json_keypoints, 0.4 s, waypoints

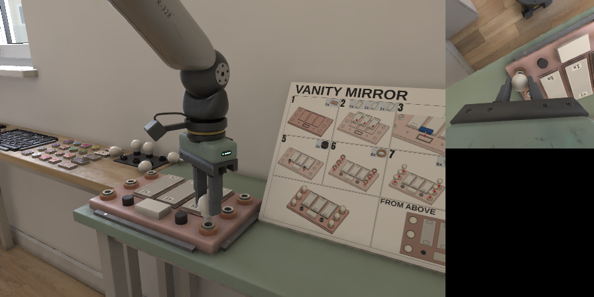R 529 129 798, 0 0 -100, -46 89 0, 33. Base. Camera 489 -390 1061, 12 95 -30, 99 -13 -1
{"arm": {"points": [529.7, 128.9, 918.3, 541.9, 105.1, 798.3, 517.1, 152.4, 798.3]}, "base": [0.0, 0.0, 0.000]}

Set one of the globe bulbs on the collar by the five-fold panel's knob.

{"arm": {"points": [530.6, 129.5, 905.2, 541.3, 108.0, 785.2, 519.5, 150.6, 785.2]}, "base": [0.0, 0.0, -0.001]}
